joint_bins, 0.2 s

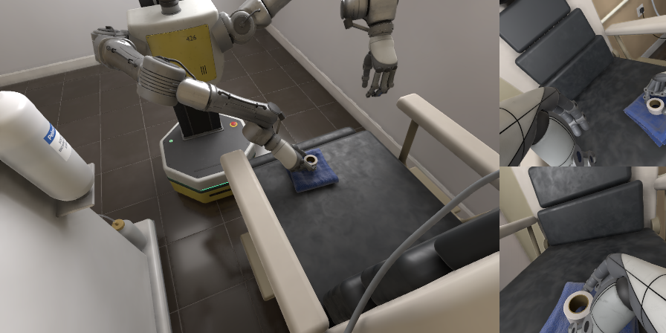R joints 106 2 -107 80 -153 38 -9, 579 323 596, 2 76 -64, 100 -2 0, 27, tips 14 20 134, 16 77 135, 7 48 68, -11 46 60. L joints 34 119 -33 119 106 -44 15, 520 522 813, 0 0 -100, -99 17 0, 32, tips 15 -27 134, 25 -75 135, 7 -75 135, -11 -75 131. Torso joints 388. Camera 1044 -33 1299, -59 16 -79, 32 94 -5

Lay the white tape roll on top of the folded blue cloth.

123 125 127 125 123 129 129 28 128 128 127 128 128 128 128 128 128 128 128 128 128 128 128 128 128 128 128 78 128 128 128 128 128 128 128 128 128 128 128 128 128
